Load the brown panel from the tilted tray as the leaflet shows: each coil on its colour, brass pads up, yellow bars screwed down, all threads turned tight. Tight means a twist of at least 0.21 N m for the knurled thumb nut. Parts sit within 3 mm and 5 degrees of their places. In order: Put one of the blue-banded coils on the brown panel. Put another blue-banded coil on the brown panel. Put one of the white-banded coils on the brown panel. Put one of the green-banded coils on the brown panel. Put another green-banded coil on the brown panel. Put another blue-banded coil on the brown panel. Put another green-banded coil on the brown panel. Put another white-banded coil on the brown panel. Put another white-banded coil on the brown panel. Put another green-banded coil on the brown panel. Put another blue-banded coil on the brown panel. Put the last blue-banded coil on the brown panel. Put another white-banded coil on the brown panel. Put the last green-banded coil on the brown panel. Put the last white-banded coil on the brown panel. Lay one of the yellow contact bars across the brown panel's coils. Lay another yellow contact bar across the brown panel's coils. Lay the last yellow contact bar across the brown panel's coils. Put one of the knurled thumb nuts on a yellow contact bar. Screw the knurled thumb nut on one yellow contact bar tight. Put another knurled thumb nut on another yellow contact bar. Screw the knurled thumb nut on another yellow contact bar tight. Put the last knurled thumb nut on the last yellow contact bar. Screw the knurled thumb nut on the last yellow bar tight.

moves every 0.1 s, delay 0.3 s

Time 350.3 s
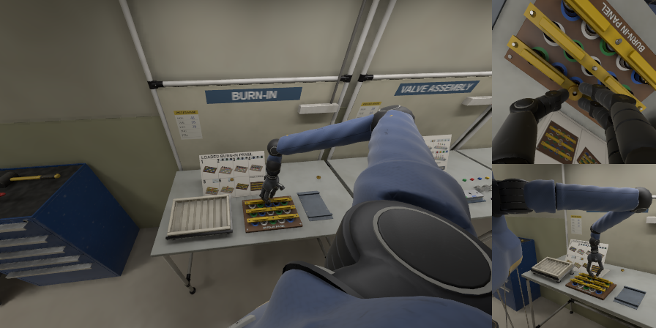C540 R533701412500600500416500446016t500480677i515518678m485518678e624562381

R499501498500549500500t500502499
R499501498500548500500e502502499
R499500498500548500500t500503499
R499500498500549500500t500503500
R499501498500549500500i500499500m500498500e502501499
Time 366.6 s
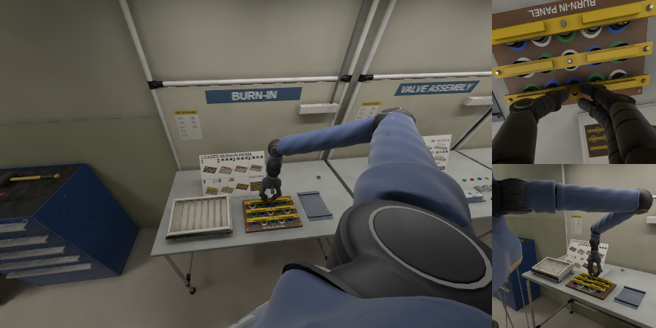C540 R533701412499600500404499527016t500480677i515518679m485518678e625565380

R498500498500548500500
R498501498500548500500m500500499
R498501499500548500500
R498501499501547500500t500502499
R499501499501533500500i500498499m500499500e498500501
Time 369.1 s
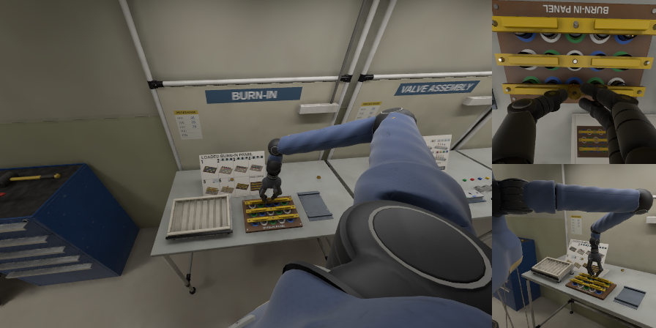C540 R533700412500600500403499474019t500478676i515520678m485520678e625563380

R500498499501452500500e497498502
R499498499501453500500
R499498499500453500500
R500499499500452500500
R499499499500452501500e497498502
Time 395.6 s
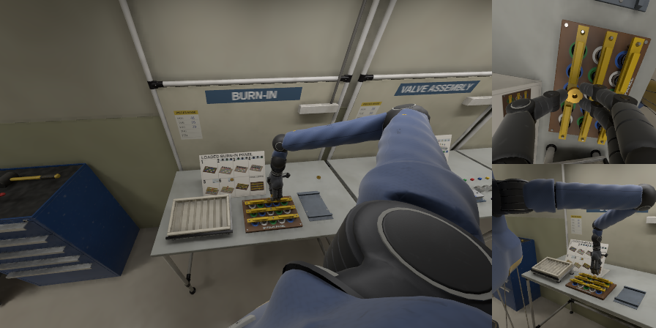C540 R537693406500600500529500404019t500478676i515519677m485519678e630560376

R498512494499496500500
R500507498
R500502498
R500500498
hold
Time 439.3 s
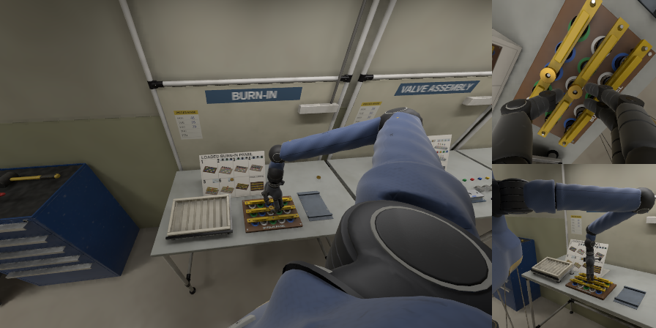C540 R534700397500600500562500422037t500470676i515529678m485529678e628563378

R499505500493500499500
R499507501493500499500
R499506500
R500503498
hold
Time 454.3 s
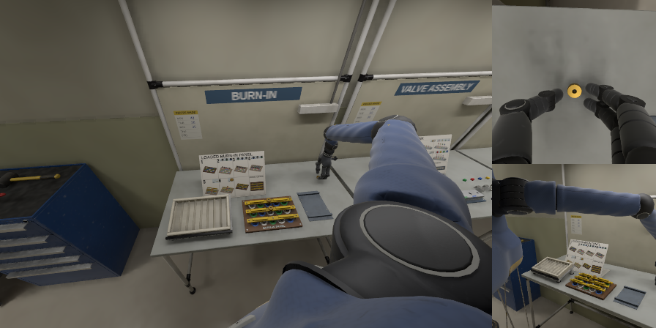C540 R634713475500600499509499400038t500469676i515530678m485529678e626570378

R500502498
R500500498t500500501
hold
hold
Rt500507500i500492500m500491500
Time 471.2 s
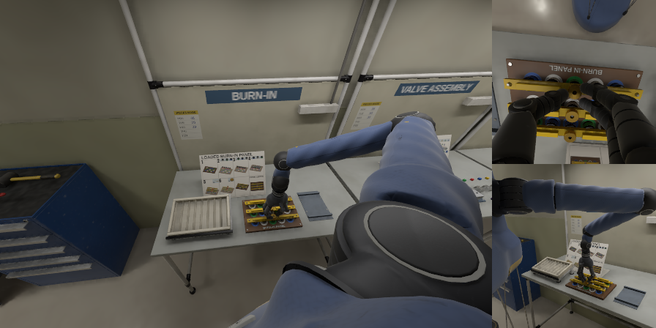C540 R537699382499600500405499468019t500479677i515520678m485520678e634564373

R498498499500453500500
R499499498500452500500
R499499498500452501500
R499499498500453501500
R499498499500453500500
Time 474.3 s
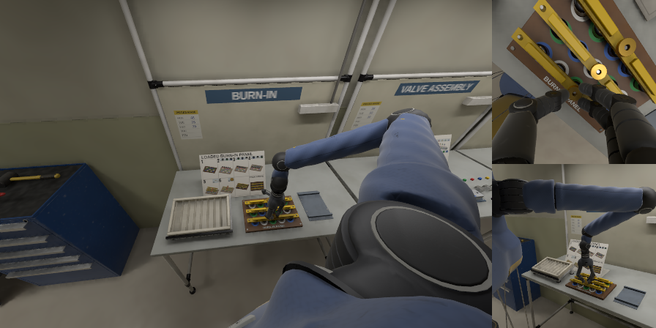C540 R536700382501600500577499564015t500480676i515518678m485518678e631563376

R500500499500549499500
R500500499500549500500
R500499499501548500500i500500501m500498500
R501500498500548499500e502500499
R501500499500549499500m500497500
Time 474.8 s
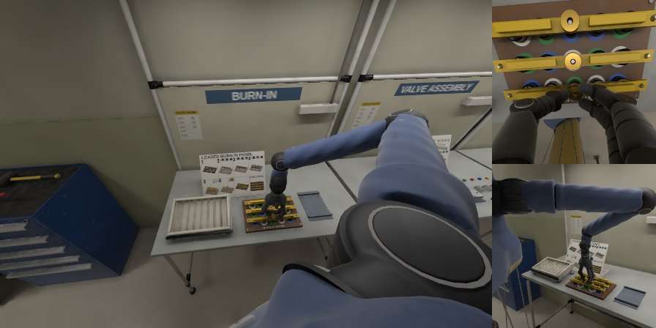C540 R536701382501600500598499480016t500480677i515518678m485519678e631564375

R500500499500549500500
R501500498500548500500t500501499m500498499e503499497
R501500498500548499500
R500500499500548499500t500502499
R500500498500548499500i500499499
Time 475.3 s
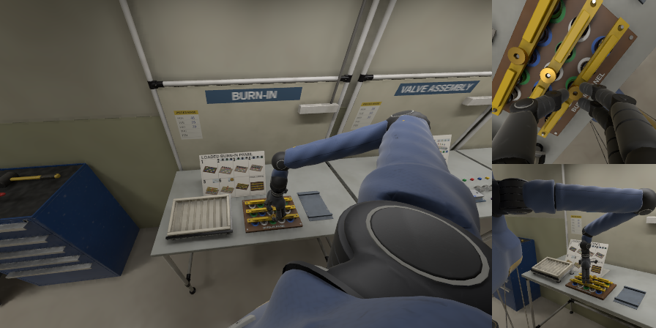C540 R536701383500600499546499411016t500480677i515519679m485518679e632564374

R500499498501549500500
R500499498501549500500t500503500e502498498
R500499498500548500500
R500499498500548500500t500503499m500501500
R500500497500548500500
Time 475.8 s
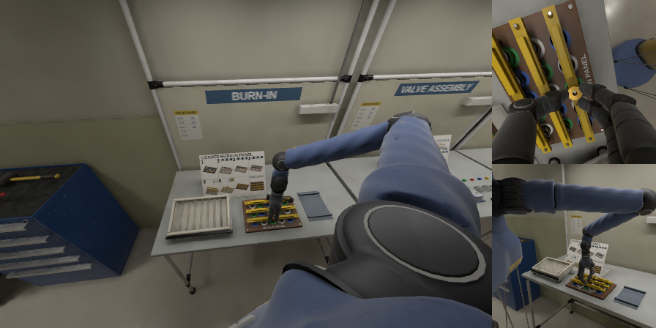C540 R537701383500600500459500409016t500479677i515518678m485517678e633564374

R500500497500548500500t500503499
R499500497500548500500t500504499
R499500497500548500500
R499499497500548500500e500500499
R499499498500548500500t500505499i500500501
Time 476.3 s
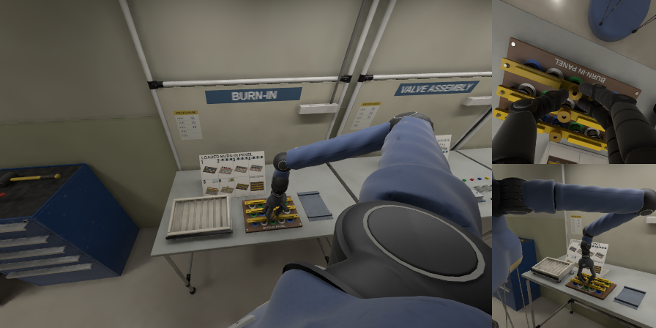C540 R537701383499600500403499474016t500479677i515518678m485518678e633565373

R498500498500548500500
R498500497500548500500
R498500498500548500500e499500500
R498500498500548500500t500505498
R498499499501548500500
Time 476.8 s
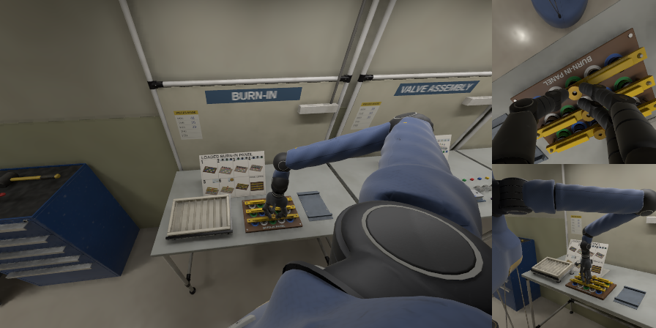C540 R537701382500600500419500559016t500480677i515518678m485518678e633566373

R498500499501548500500
R498500499500536500500
R498499499500517500500i500499499
hold
hold
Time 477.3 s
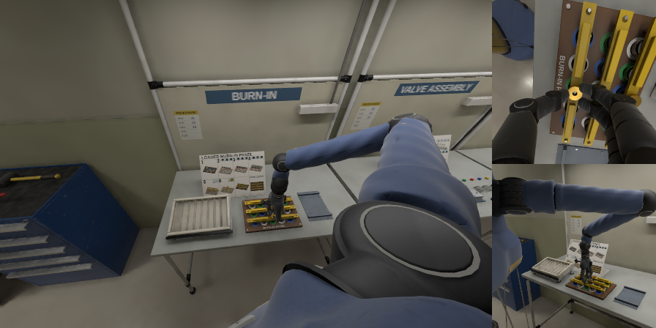C540 R537701382500600500494500600016t500480677i515518679m485518678e633566374

R499496499t500502499i500501499m500501500
R499493499501496500500i500502500m500502501
R500494499500480500500t500501499m500502500
R500497499500462500500t500498500m500501500e503496499
R500499499500453501500t500496501
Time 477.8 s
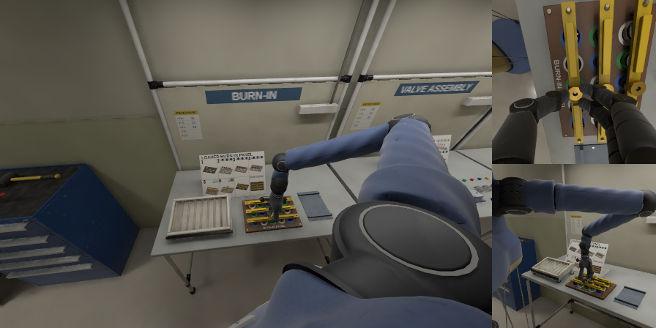C540 R536700382500600500501500600014t500482676i515518678m485519678e633566373

R500498499500452501500
R501498498500453500500
R500498499500452500500
R500499499500452500500e500497500
R500499499500452500500
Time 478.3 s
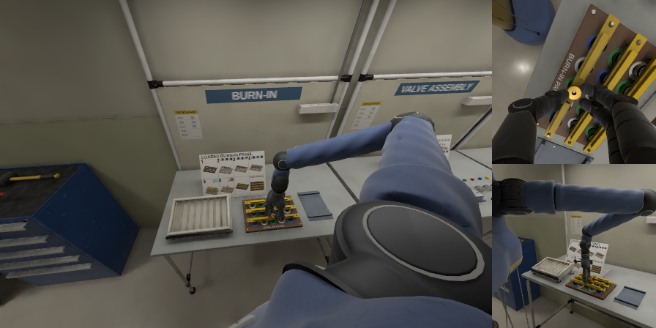C540 R537699382499600500434499575019t500479676i515520678m485520678e634565373

R499498500500453500500
R500499499500453500500
R500499499500452501500
R500498499500452501500e501496499
R499498499500452500500
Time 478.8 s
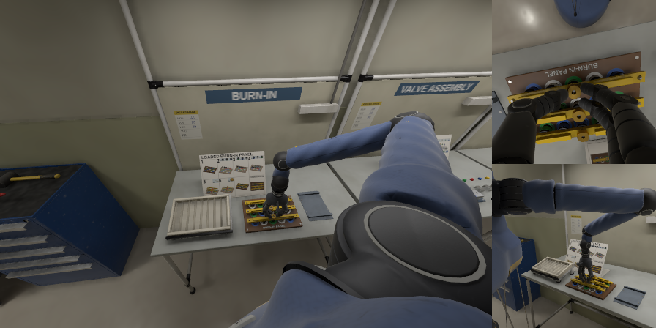C540 R537699382499600500400499495019t500479676i515520678m485520678e634565373

R499498499500452500500
R499499498500452500500
R499499499500453500500
R499499499500453500500
R499498499500452500500
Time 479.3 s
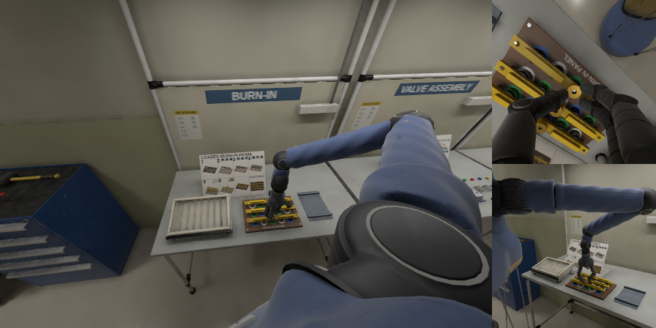C540 R537699383499600499442499419019t500479676i515520678m485520678e633564373

R499498498500452501500e499497500
R499499498500452501500
R499498499500452500500
R500499498500452500500
R499499498500453500500
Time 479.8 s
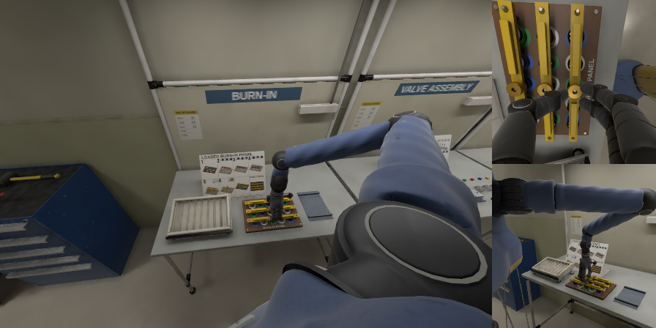C540 R536700382500600499527499404019t500479676i515520678m485520678e632564374

R500499498500453500500t500503499i500498499m500497499
R499498498500452501500t500502500i500498500m500498500e502497499
R500498498500452501500t500503499i500498499m500498499
R499498498500452500500t500505498i500495499m500496499
R500499498500453500500t500500501i500500501m500499500
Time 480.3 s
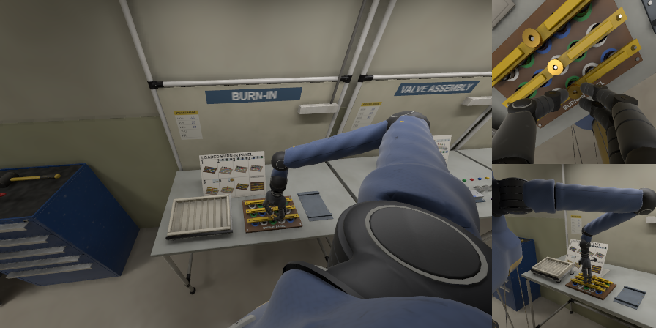C540 R536700382501600499592499461017t500480676i515519678m485519678e632564375

R500499498500453500500t500502500i500498500m500498500e503498499
R500498498500452501500t500497502i500502501m500502501
R499498498500452501500
R500499498500454500500
R500499498500468500500t500499500
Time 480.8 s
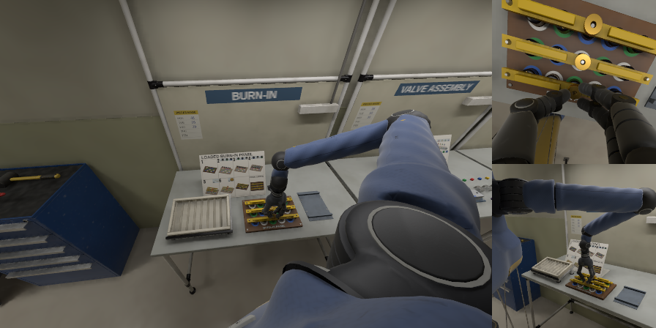C540 R536699382501600500588499547012t500483676i515517678m485516677e632563375

R500498499500487500500
hold
hold
R500502498e499497501
R500505498500503500500e497500501
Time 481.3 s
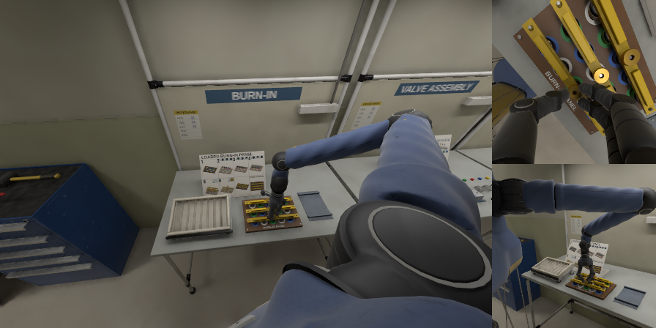C540 R536699382500600501550499587015t500480677i515518678m485518678e632563374

R499503499500520500500e500501500
R500501499500538500500
R500500499501547499500
R500500499501548499500
R500500499500548500500m500499500
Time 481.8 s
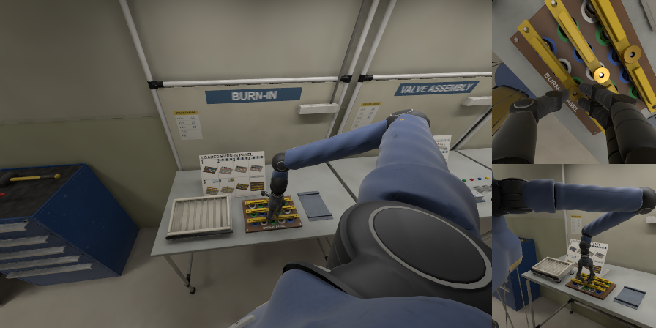C540 R536701382500600500566500575016t500480676i515518678m485519678e631563375

R500499499500549500500e501498499
R501500499500549499500t500501500
R500500499500548499500
R500500498500548499500
R501499498501549500500m500498499
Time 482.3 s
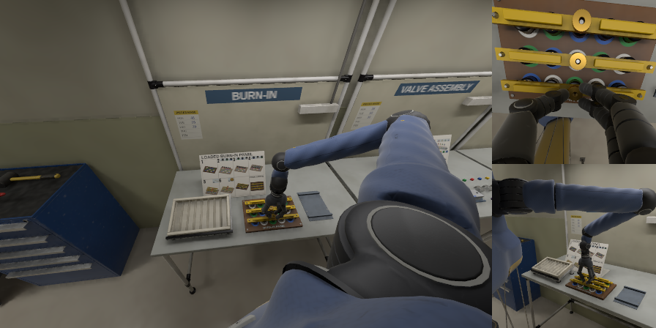C540 R536701382500600500600500496016t500480677i515518678m485519678e631564375

R501500498501549500500
R501500499500548499500i500499500m500498499e502500499
R501500499500548499500t500502500m500499500
R500500499500548499500m500500501
R501500498500548500500
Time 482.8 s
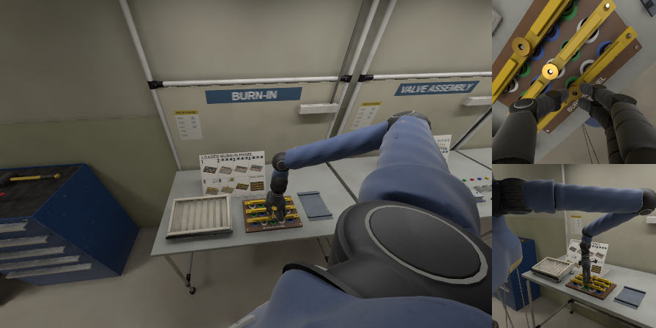C540 R536701383500600500559500419016t500480677i515518678m485518678e632565375

R501500498500548500500e503498498
R501500497500548500500
R500500497500548499500t500503499
R500500497500548499500m500500499
R500500497500548500500
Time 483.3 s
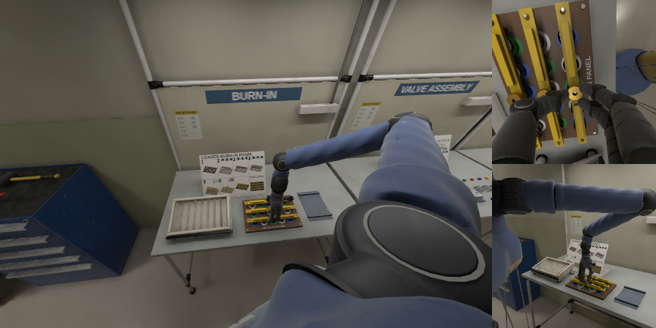C540 R536701383499600500474499403016t500480677i515518678m485518679e633564374

R500500497500549500500
R500500497500549500500e500499499
R500500497500548500500
R499500497500548500500
R499500497500548500500t500504498
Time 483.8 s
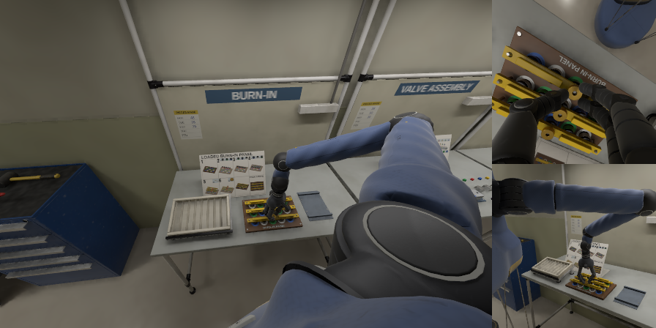C540 R537701383499600500408499460016t500480677i515518678m485518678e633565373

R499500497500548500500
R499500497500548500500
R498499498500548500500t500504499e500499500
R498499498500548500500
R498500498500548500500
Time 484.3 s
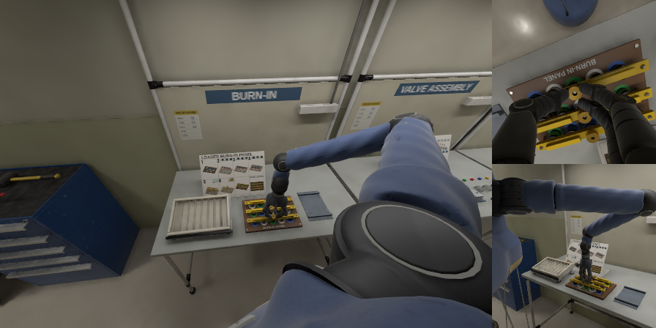C540 R537701382500600501411499546016t500480676i515518678m485518678e633566373

R498500498500548500500
R498499498501547500500t500504499
R498500499501533500500i500499499m500500501
Rt500504499
R499499499500503500500
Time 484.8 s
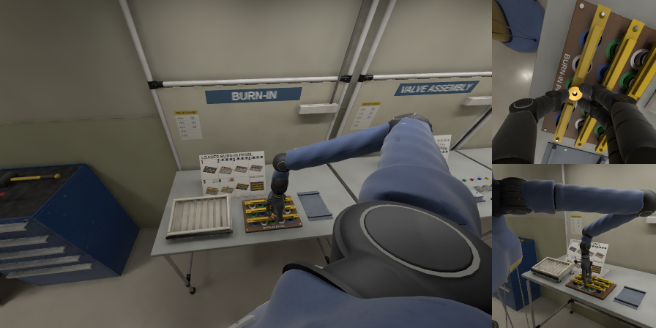C540 R537701382500600500480500598016t500480676i515518678m485518678e633566373

hold
Ri500499500
Rt500502499i500501500m500502500
R499497499t500501499
R499494499500498500500i500502500
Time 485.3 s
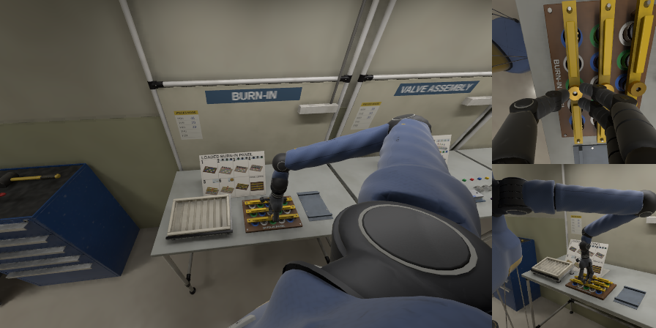C540 R537701382500600501501499600015t500481676i515518678m485518679e633567374

R499494499500483500500e503495499
R500496498500465500500t500499500e503495499
R500498498500455500500t500497501e502497499
R501498498500453500500
R500498499500452501500
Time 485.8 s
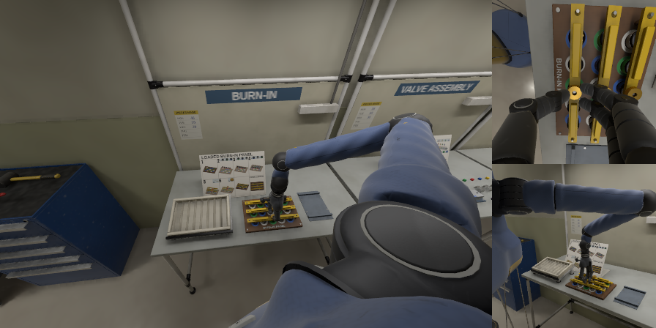C540 R536700382500600501475499597016t500481676i515520678m485520679e633565373

R500499499500452501500
R500499500500453500500
R500499500500453500500
R500498499500452500500e500497500
R500498499500452500500
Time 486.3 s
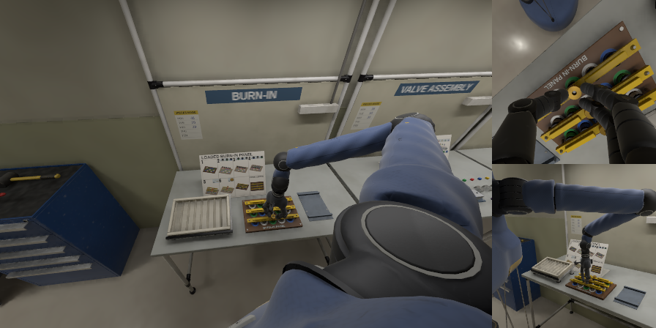C540 R537700382499600500409499542019t500479676i515520678m485520679e634565373

R499498499500452500500
R500499499500453500500
R500499499500453500500
R499499499500452500500e499498501
R499498499500452501500
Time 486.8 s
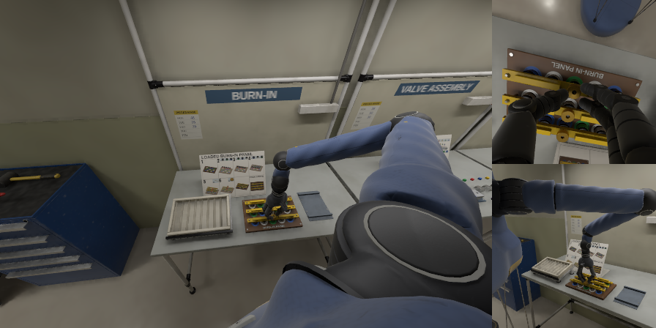C540 R537699382499600500411499455019t500479676i515520678m485520679e634565373

R499498499500453501500
R500499498500453500500
R499499499500452500500
R499499499500452500500e498498502
R499498498500452500500
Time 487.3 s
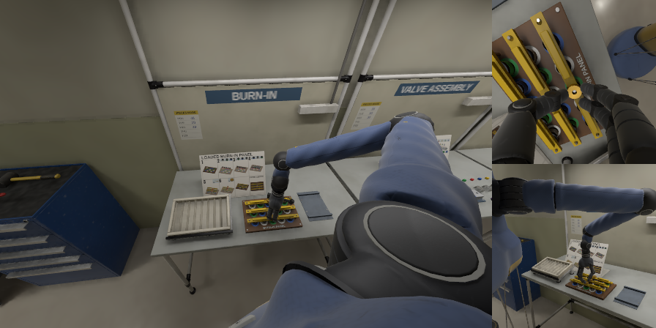C540 R537700382500600499479499402019t500479676i515520678m485520679e633565373

R498498498500453500500
R499498498500453500500
R499499498500452501500t500502500i500498500m500498499
R500499498500452501500t500502499i500499500m500497499e500497499
R500499498500453500500t500501500m500498500
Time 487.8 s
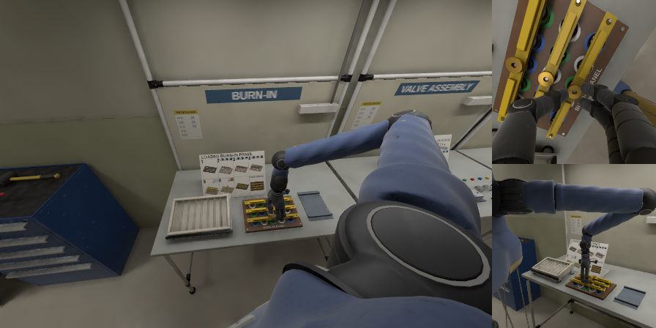C540 R536699382501600499563499422019t500479676i515520678m485520679e632564374

R499498498500453500500t500502500i500499500m500498500
R500499498500452500500t500505499i500496499m500496499
R500498498500452501500t500500501i500499500m500501500
R500498498500453501500m500501500
R500498498500453500500t500497501e501497500
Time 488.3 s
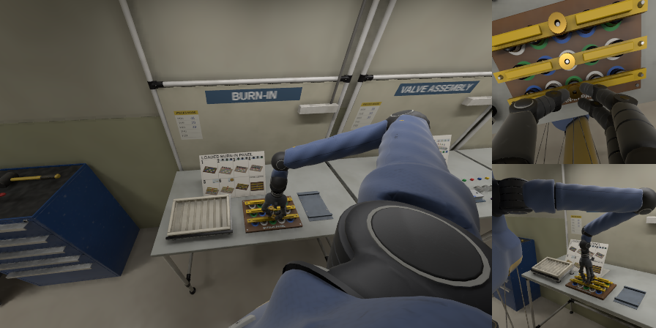C540 R536700382501600500600499501013t500482676i515518678m485517678e632564375

R499498498500452500500
R499498499500452500500
R500499498500465500500
R500499498500484500500
hold
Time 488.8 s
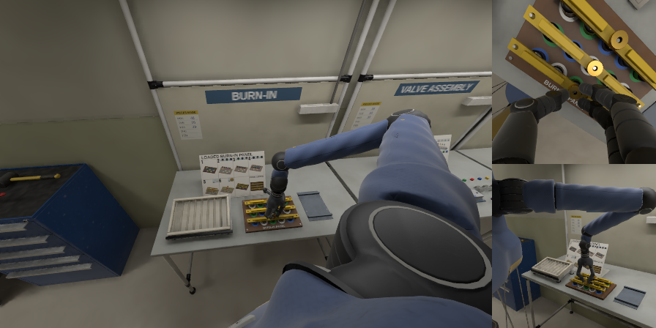C540 R536700382501600500562499579015t500480677i515518678m485518678e632563375

hold
R500502499
R500505498500504500500
R500504498500520500500
R500501499500538500500e500498500
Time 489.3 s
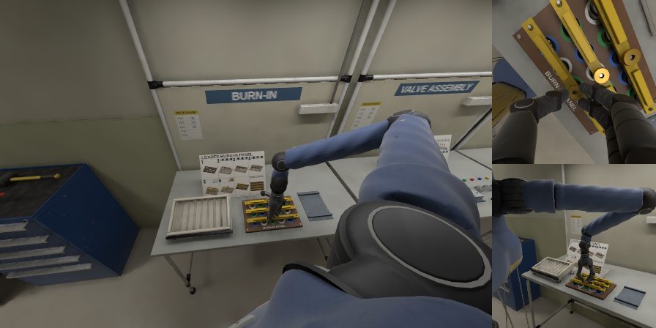C540 R536700382501600501550499586015t500480677i515518678m485518678e632564375

R500501499500546500500
R500500499501548499500
R500500499501549499500i500500501
R500501499500549499500
R501501499500549500500
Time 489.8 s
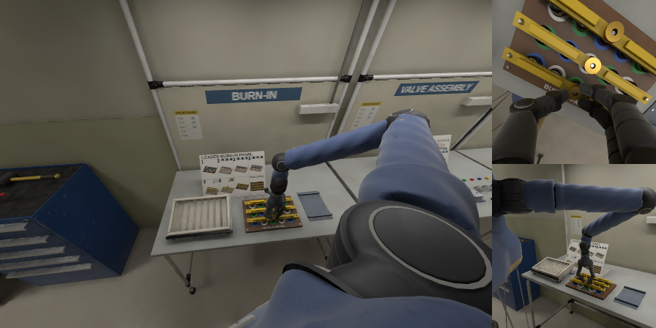C540 R536701382500600500592500540015t500481677i515518678m485518678e631564375

R501500499500548499500
R501500499500548499500e500499500
R501501498500549499500
R501501498501549499500
R501501498500548499500
